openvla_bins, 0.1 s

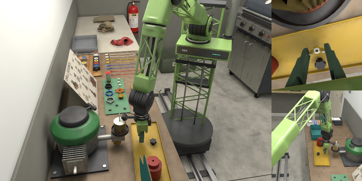R 26 238 1107, 0 84 54, -10 -53 84, 35. Base. Camera 842, 0 -84 -54

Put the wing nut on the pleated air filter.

124 112 118 129 117 121 61 128 128 128
